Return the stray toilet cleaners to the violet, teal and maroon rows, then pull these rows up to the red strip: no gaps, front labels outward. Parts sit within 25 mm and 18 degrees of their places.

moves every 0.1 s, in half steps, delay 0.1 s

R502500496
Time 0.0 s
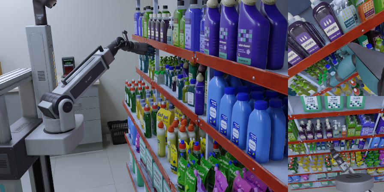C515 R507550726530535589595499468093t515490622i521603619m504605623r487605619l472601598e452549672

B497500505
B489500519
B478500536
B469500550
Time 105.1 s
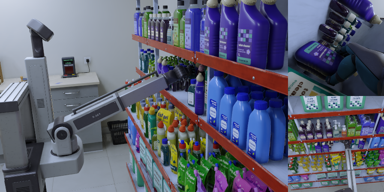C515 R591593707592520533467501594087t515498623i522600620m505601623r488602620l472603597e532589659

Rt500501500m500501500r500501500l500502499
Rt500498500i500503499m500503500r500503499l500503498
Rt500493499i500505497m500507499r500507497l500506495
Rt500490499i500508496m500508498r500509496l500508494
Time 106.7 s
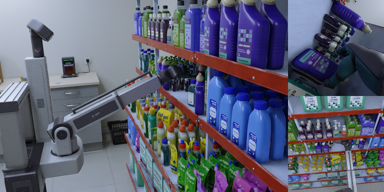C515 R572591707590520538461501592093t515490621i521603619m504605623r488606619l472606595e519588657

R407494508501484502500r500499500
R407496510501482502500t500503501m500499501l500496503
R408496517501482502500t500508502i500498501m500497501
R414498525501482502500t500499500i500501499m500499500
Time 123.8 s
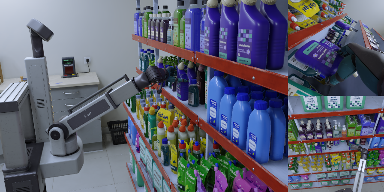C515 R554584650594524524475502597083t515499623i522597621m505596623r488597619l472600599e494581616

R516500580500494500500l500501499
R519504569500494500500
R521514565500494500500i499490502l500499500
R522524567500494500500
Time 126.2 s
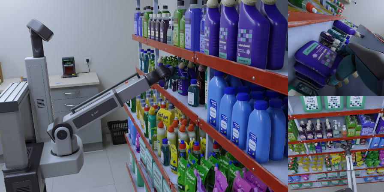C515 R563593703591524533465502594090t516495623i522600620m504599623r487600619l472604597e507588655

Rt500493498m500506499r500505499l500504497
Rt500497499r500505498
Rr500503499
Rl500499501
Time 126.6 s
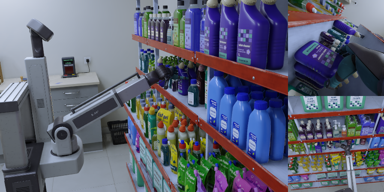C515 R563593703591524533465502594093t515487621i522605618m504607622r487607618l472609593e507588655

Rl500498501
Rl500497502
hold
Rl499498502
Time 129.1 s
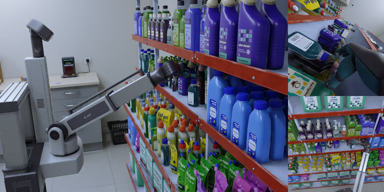C515 R571577633592524532467502594093t515488621i522605618m504607622r487607618l471604597e515574596

R521502458502512496500i500498501m500498501r500499501l500498501
R517502475500512496500t500502500i500497501m500499500r500498501
R513502487501510497500t500509502i500494502m500497501r500495501l500497502
R515502493502512496500t500503501i500497501r500496500l500500501
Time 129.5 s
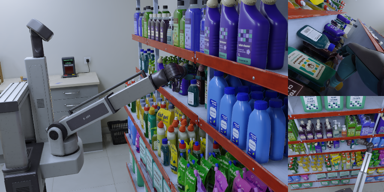C515 R575577626595521525474502597093t515491622i522602619m504605622r487605620l471601598e515575593

R518502495501518494500t500503501i500499500m500499500r500496500l500498501
R518502498501520494500t500514502i499494502m500495501l500498501
R516502499501518497500t500501499i500501500m500497500r500499500l501500500
R512502500501510497500i500501500l500501500
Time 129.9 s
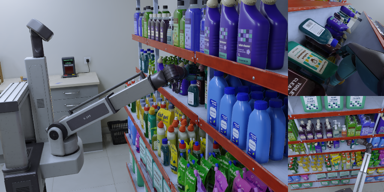C515 R578578625597518513486501599086t515499624i521598621m504602623r487601620l472599599e513577597

Rt500502500i500501500m500498500l500499501
Rt500497500i500501500m500501500
Rt500498500i500499500m500501500
Ri500501500
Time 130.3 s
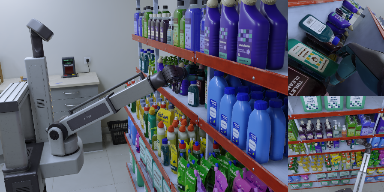C515 R579578625598517511489501599088t515497623i521600620m504600623r487601619l472599600e513578597

Rt500498499
hold
R501502502
Ri500499500
hold
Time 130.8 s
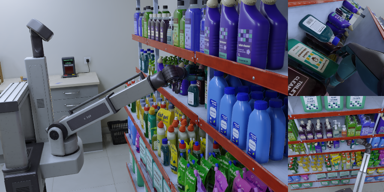C515 R579578625598517511489501599091t515494622i521600620m504601623r487601619l472599600e513578597

hold
hold
R503500501498502501500t500501500i500502500m500498500r500499500
R504500502500504500500t500502500i500501500m500497500r500498500l500498501
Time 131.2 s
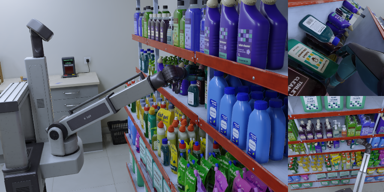C515 R579578625598517510489502599091t515495622i521600620m504601623r487601619l472599600e513577597

R504500502500504500500t500502500r500498500
R504500500500504500500t500503500i500499501m500497500r500497500l500498501
R504500500500504500500i500496501
Rt500503500i500496501m500497500r500497500l500498501
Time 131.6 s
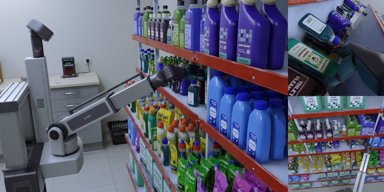C515 R580578625598517507493501600085t515498622i521599620m504597623r487598620l472597601e512578599

R503500501500502500500
R504500502500504500500t500502500i500497501m500498500r500498500l500498501
R504500502500504500500t500504501i500505499l500499500
R506500501500504500500t500512501i500501500m500497500
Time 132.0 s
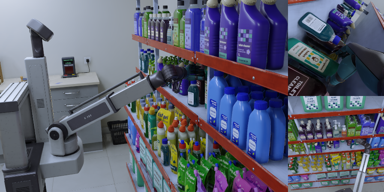C515 R580578625598517505495501600080t515500622i521597621m504595623r488595620l472594602e512578600

R508502502500508500500t500502500i500499500m500498500r500498500l500499500
R509502503499512498500i500496501l500501500
R512500504500516496500t500495499i500497501r500499500
R516500502500518496500i500498501
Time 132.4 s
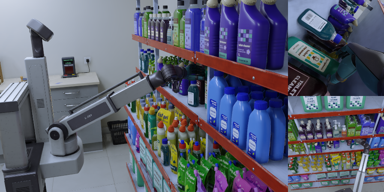C515 R583578626599515494505501600076t515503622i521595622m504593623r488594619l472595602e511578604

R518504502500520496500l500498501
R520504501501520494500t500506500m500498500l500498501
R521506499500518493500t500499500i500499500m499500500
R519508497499516491500t500499500
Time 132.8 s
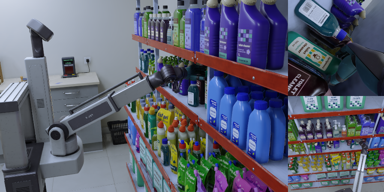C515 R587578625598511482518501598073t515505622i521594622m504592623r488594620l472593603e511581610

R518508495499514491500m500501500
R517508494498512494500
R509504496500506496500
hold
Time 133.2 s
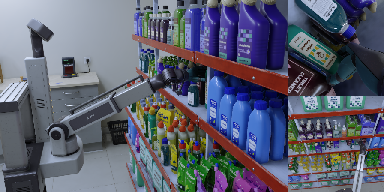C515 R590579624596506474526500596076t515502622i521593622m504593623r488594620l472593603e512584613

hold
hold
Rt500503500i500489501m500497500r500497500l500497501
Rt500505500i500488501m500496500r500495500l500496502
Ri500493501m500496500
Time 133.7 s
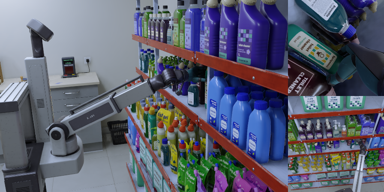C515 R589579624596505474526500597069t515504622i521586623m504591623r488591620l472591604e512584613

Rt500504500i500499500m500495500r500495500
Rt500498500m500495500r500495500l500497501
Rt500498500m500495500r500495500l500496501
Rm500495500r500495500l500496501
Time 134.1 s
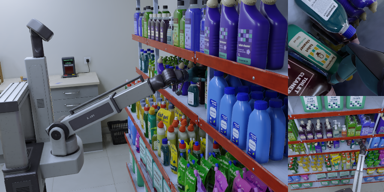C515 R589579624596505474526500597066t515504622i521586623m504585623r488585620l472587605e512584613

Rm500495500r500495500
Rm500495500r500495500l500500501
Rt500507500i500493500m500499499r500495500l500498501
Rt501519499i500487500m500496499l500495501
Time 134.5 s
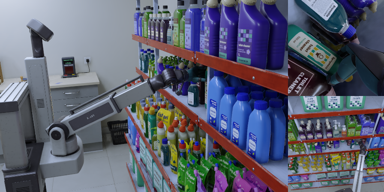C515 R589579624596505474526500597064t515504622i521584623m504582623r488580620l472585606e512584613

Rt501530496i500482499m500493498r500496500l500494501
R503498501t501531495i499482499m500491498r500495499
R503492501t501533493i499478498m500487498l500498501
R502488499l500496501
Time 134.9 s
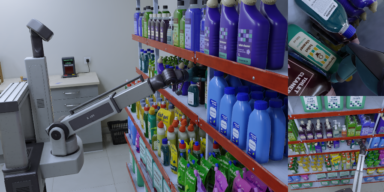C515 R590579624596506474526500597060t518507623i521583623m504581623r488579619l472579607e512584613

hold
Rt498533492
hold
Rt496533492
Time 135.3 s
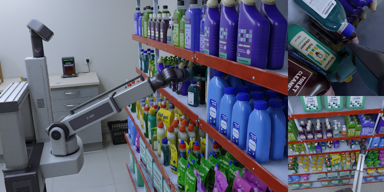C515 R590578624596506474526500597059t518507623i521583623m504581623r487579619l472576607e512583613

R494496502500502500500
R482492502500504500500
R465492501500506500500
R446494497498508501500t495533492
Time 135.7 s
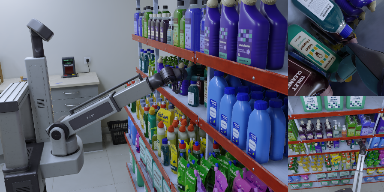C515 R585577624596506471529500596059t518507623i521583623m504581623r487579619l472576608e508583614

R438492497498508504500
R441484498498508504500
R447478503498506504500t495533492r501496500l501498500
R445474512498506504500
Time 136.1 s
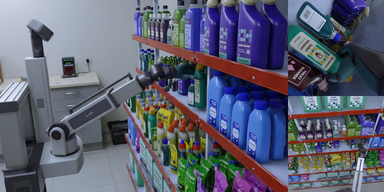C515 R571574624593508465535503594059t517507623i521583623m504581623r488579619l472576607e495580617

R444478524499506503500
R443486544498506501500t495533491l501500500
R445494562498504501500
R452498576500504500500
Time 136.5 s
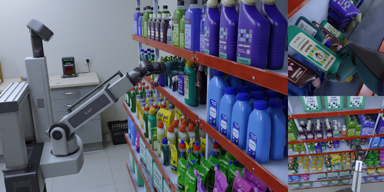C515 R559572633592508462538504592059t516507623i521583623m504581623r488580619l473577607e483577627

R467498586500504500500
R485498591
R501500585
R516500576
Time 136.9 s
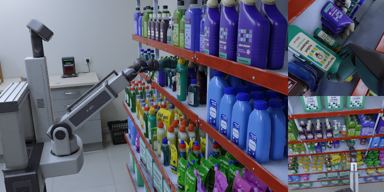C515 R555572654591508460540504592059t516507623i521583623m504581623r488580619l473577607e478578643

R526502562t495532491m501488498l500498500
R528508546
R533516540
R542524542
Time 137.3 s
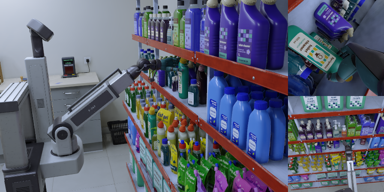C515 R562575666591508460540504592059t516508623i521583623m504581623r488580619l472576607e484579653

R554522546
R564512551500498500500
R568504549
R566500543500498500500
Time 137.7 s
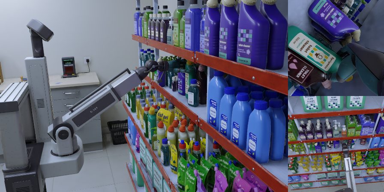C515 R576577677592508461539504592059t515508623i521583623m504581623r488580619l472576607e497581663

R556498535
R543498527500498500500
R527500516
R512510504
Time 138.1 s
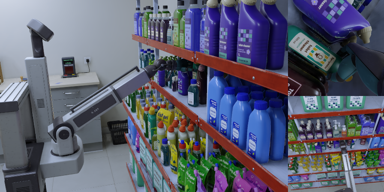C515 R584578682592509461538504592059t515508623i521583623m504581623r488580619l472576607e507580669

R503512498
hold
R501502497t497517497i500489499m500494499r500497500
Rt501500500i501500500m501500500r501500500l501500500
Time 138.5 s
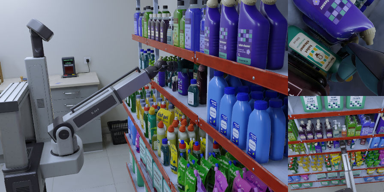C515 R584579682592508462538504592060t515507623i521583623m504582623r488580620l472576607e507582668

Rt500499500i500501500m500501500r500501500l500501500
hold
Rt500500499i500501500m500501500r500501500l500501500
Rm500501500r500502500l501502500
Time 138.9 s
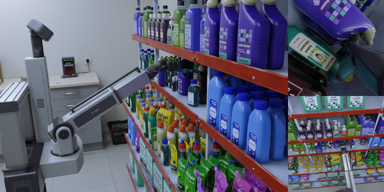C515 R584579682592508462538504592064t515505623i521585623m504583623r488581619l472578607e507582668

Rt500496499i500505500m500505500r500505500l501505499
Rt500495499i500507500m500508500r500509500l501509498
Rt500494499i500507500m500509500r500510500l501509498
Rt500498499l500508497
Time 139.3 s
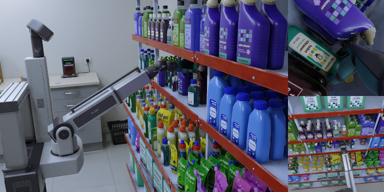C515 R584579682592508462538504592076t515500622i521592622m504590623r488589620l473586605e507582668

Rt500501500l499508497
Rt500503500
hold
Rl500501500
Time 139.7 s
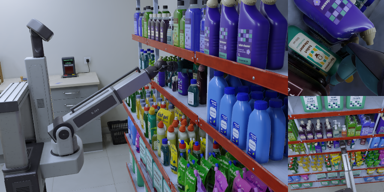C515 R584579682592508462538504592076t515502622i521593622m504593623r488593620l472593603e507582668

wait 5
R502500496
hold
hold
hold
R483498504500492500500
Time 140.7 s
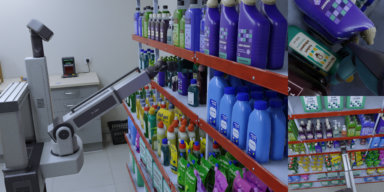C515 R584579682592508462538504592076t515502622i521593622m504593623r488593620l472593603e507582668

R464496507503484501500
R452496495503482501500
R449496480501482502500t500501500i500498500m500499500r499499500l500499501
R448496460501486502500t500504501
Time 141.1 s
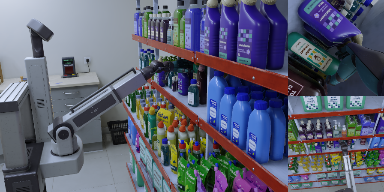C515 R573578681596509475525503597075t515502622i521592622m504593623r488592620l472593603e499582661

R453496442502490503500t500510501i499495501m500498500r500497500l500497501
R462496434503492505500t500502500i500498501m500498500
R474496431503496505500t500501500i500494501m500499500r500496500l500497501
R483500430503500508500t500508500i500490501m500497500r500496500l500497501
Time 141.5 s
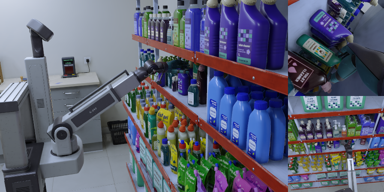C515 R565578667597513480520502598067t515507622i521587623m504591623r488589620l472590604e491581647

R490502430503500508500t500500499i500497500r500498500l500502500
R495504434504500507500t500502500i500499500m500495500r500496500l501500500
R501506440503500505500t500499500i500501500m500495500r500496500l500499500
R506506451502500503500t500501500i500499500m500495500
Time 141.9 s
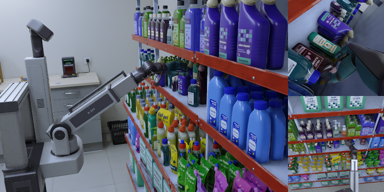C515 R563579654597517481519501598060t515510622i521584623m504586623r488585620l472589604e490580635

R507508462502500503500t500502500
R505506478t500505500l500498501
Rt501515498i500494500m500496499l501497501
R502500499498500501500t500501500i500501500m500499500l500504499
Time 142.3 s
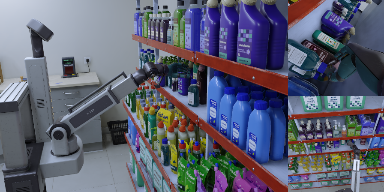C515 R564580649596519481519500598051t515516622i521581623m504583623r488584620l472587605e490581630

Rt500502499i500499500m500498500l500503499
Rt500508498i500496500m500496500l500499500
R503502498t500497500i500503500m499500500r500499500l501500500
R507508488501498502500l500498501
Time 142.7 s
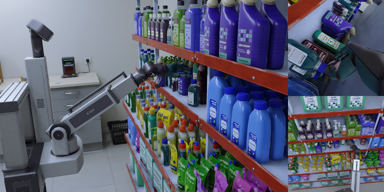C515 R564580649596519481519501598045t516520621i521581624m504580623r488583620l472588604e491580630

R512514478i500503499m500502500l500497501
R519520474501496502500r500499500l500495501
R523524473501494502500
R525524479501496502500
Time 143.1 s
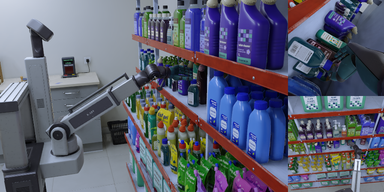C515 R567584644597520484516500599052t515514622i521582623m504581623r488582620l472584606e494583624

R522520490501496502500l500498501
R514512496
hold
Rl500501500
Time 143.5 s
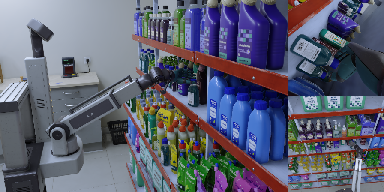C515 R570587642597521486514500599052t515514622i521582623m504581623r488582620l472582606e497585622

Rt500501500i500496500m500498500r500498500l500499500
Rt500504500i500492500m500495500r500495500l500496501
Rl500496501
Rm500495500r500495500
Ri500497500m500495500r500495500l500496501
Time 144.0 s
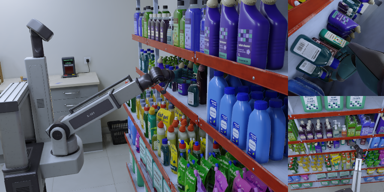C515 R570587642597521486514500599043t515517622i521574623m504576623r488577620l472578607e497585622

Rt500501500i500497500m500495500r500495500l500495501
Rt499502500m500495500r500495500l500495501
Rt499504500i500497500m500495500r500494500l500495500
Rt500505500m500495500r500495500
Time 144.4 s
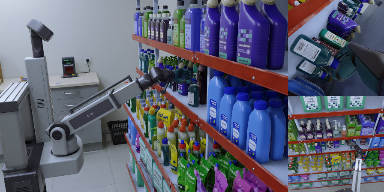C515 R570587642597521486514500599036t515520622i521571623m504570623r488571620l472573608e497585622

Rt500505500m500495500r500494500l500497500
Rt500505500i500498500m500495500r500494500l500495500
Rt500505500m499500500r500494500l500494500
Rt500500499m500501500r500494500
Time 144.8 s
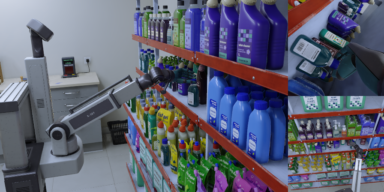C515 R570587642597521486514500599029t515524622i521569623m504567623r488563620l472567608e497585623

Rt500499500i500498501r500494500l501495500
Rt501508498i500498500m500495499r500501500l501500500
Rt501517496i500494499m500493498
Rt502523492i500490497m500492497
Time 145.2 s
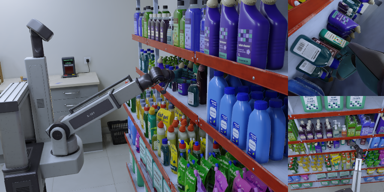C515 R570587642597521486514500599026t515527622i521569623m504567623r488562620l473565608e497585622

R502494499t502521493m501492497
R502488499t502521493i499488497m501489497r500499500l500498500
Rt501520494i499487497
R502496499
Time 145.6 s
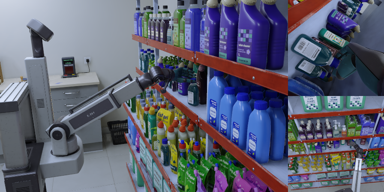C515 R570585642597521486514500599025t516528621i521569623m504567624r488562620l473564608e497584622

hold
hold
hold
hold
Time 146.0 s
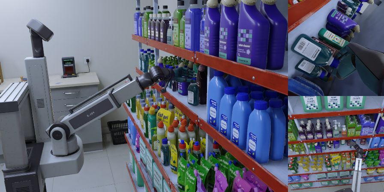C515 R570585642597521486514500599025t516528622i521569623m504567624r488561620l473563608e497584622

hold
R497496514
R491494530
R487494546
R485494557
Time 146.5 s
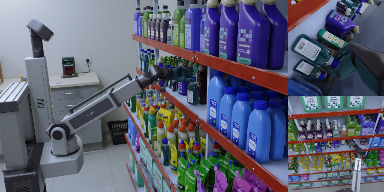C515 R569585647597521486514500599025t516527622i521569623m504567624r488561620l473563608e496583628

R484484556
R484474553
R484474553500502500500
R484478553500504500500
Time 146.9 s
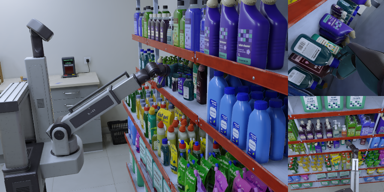C515 R565580661597521485515500599025t516527622i521569623m504566624r488561620l473563608e492580638

R480488565500508500500
R474496581500512500500
R469498592500514500500t499521493i500488498m500489496
R467498596500516500500
